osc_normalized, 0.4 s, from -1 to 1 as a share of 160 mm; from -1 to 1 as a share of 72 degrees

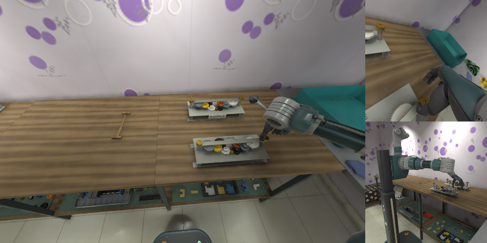R 461 -408 110, 0 0 -100, 47 -88 0, 61, tips 12 4 124, 24 81 125, 6 80 125, -10 41 66, -21 39 59. Base. Camera 129 -11 589, 67 -5 -74, -7 -100 0

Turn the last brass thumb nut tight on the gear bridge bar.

[-0.006, -0.109, 0.000, 0.000, 0.000, 0.000, -0.01, 0.017, 0.042, -0.002, 0.000, 0.000, 0.000, 0.000, 0.000, 0.000, 0.000, 0.000, 0.000, 0.000, 0.000, 0.000, 0.001, 0.001, 0.001]
